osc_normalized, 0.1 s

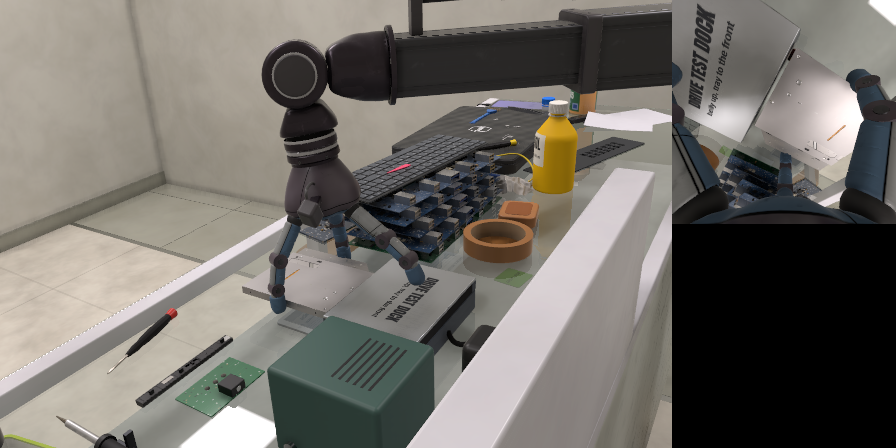R 518 -599 44, 0 15 -99, -1 -99 -15, 142, tips 0 -106 130, 71 38 146, -67 42 145. Camera 1038 -217 400, -74 -54 -40, -56 82 -7

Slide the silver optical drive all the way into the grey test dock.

[-0.002, 0.013, 0.000, 0.000, 0.000, 0.000, -1.00, 0.000, 0.000, 0.000, 0.000, 0.000, 0.000, 0.000, 0.000, 0.000]
